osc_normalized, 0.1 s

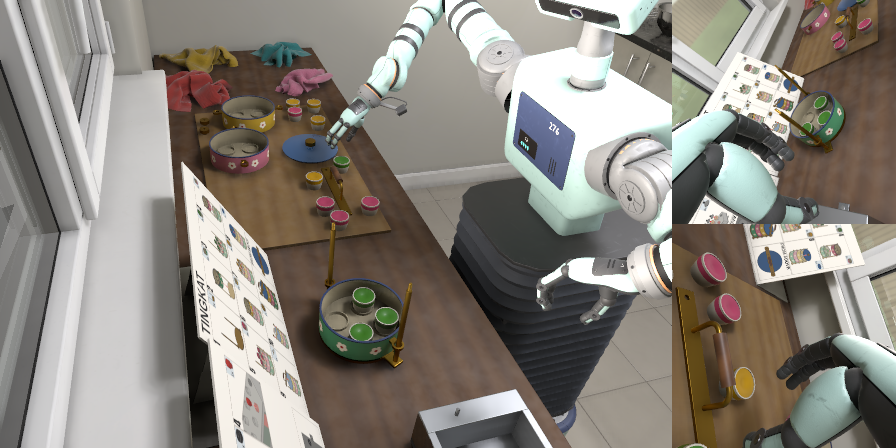R 418 -343 129, 28 -20 -94, 83 54 13, 53, tips 13 6 105, 18 72 106, 4 72 106. L 315 399 274, 6 -6 -100, -70 71 -9, 38, tips 13 -14 104, 18 -65 105, 4 -65 105. Base. Camera 781 778 796, -24 -74 -62, -96 27 5

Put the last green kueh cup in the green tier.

[-0.033, -0.065, -0.080, 0.000, -0.017, -0.029, -0.32, 0.000, 0.000, 0.000, 0.000, 0.000, 0.000, 0.000, 0.000, 0.000, 0.000, 0.000, 0.000, 0.000, 0.000, 0.000, 0.06, 0.000, 0.000, 0.000, 0.000, 0.000, 0.000, 0.000, 0.000, 0.000, 0.000, 0.000, 0.000]
